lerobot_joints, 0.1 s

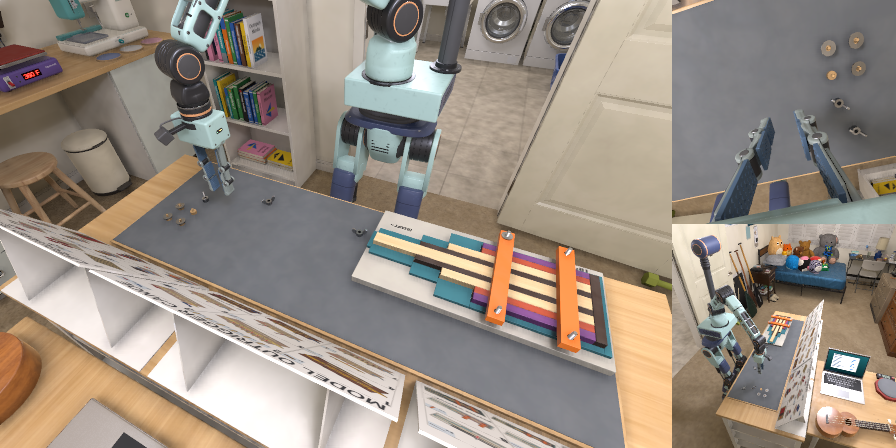R joints 39 45 14 95 -14 43 -20, 494 -257 117, 0 0 -100, 1 -100 0, 32. Torso joints 426. Base. Camera 949 273 610, -64 -31 -71, -42 91 -1
{"j1.pos": 38.9, "j2.pos": 44.6, "j3.pos": 13.5, "j4.pos": 94.7, "j5.pos": -13.8, "j6.pos": 42.7, "j7.pos": -19.6, "grip.pos": 23, "t1.pos": 425.5, "forward.pos": 0.0, "left.pos": 0.0, "turn_left.pos": 0.0}

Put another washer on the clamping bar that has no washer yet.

{"j1.pos": 42.0, "j2.pos": 49.0, "j3.pos": 13.3, "j4.pos": 85.6, "j5.pos": -13.8, "j6.pos": 46.9, "j7.pos": -24.4, "grip.pos": 23, "t1.pos": 425.5, "forward.pos": 0.0, "left.pos": 0.1, "turn_left.pos": 0.0}
